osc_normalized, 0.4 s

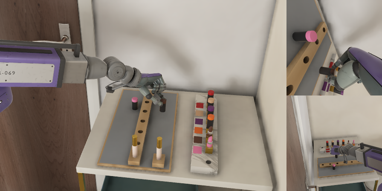R 539 479 897, 69 -5 -72, 7 100 0, 0, tips 16 33 121, 16 65 123, 7 33 70, -8 29 64, -17 31 56. Base. Camera 874 -530 1619, -31 77 -55, 93 37 0

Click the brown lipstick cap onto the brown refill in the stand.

[0.001, 0.001, -0.078, 0.000, -0.016, 0.002, 1.00, 0.000, 0.000, 0.000, 0.000, 0.000, 0.000, 0.000, 0.000, 0.000, 0.000, 0.000, 0.000, 0.000, 0.000, 0.000, 0.000, 0.000, 0.000]
